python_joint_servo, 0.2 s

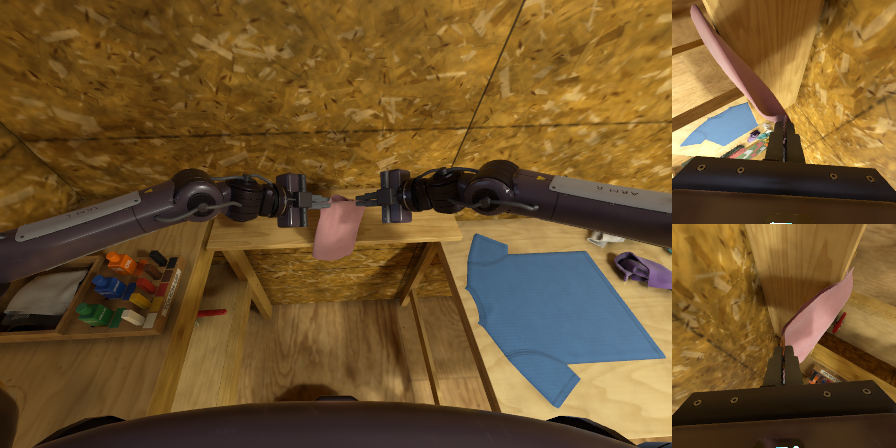R joints 91 55 -110 107 -17 3 -149, 567 -62 1172, 43 70 -58, -78 -4 -63, 2. L joints 70 53 -85 108 -26 -7 -152, 561 28 1172, 47 -69 -55, 78 3 62, 2. Torso joints 931. Base. Head 0 52. Camera 131 0 1635, 62 0 -79, 0 -100 0
right.servo_j([1.589, 0.956, -1.913, 1.864, -0.305, 0.053, -2.592])
right.gripper.move(0.002)
left.servo_j([1.225, 0.920, -1.485, 1.892, -0.456, -0.125, -2.644])
left.gripper.move(0.002)
torso.move(0.931)
base.move(0.000, 0.000, 0.000)
head.move(0.000, 0.900)

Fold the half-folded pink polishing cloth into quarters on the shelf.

right.servo_j([1.557, 0.879, -1.951, 1.740, -0.198, 0.068, -2.640])
right.gripper.move(0.000)
left.servo_j([1.200, 0.869, -1.502, 1.771, -0.379, -0.088, -2.746])
left.gripper.move(0.000)
torso.move(0.929)
head.move(-0.001, 0.900)
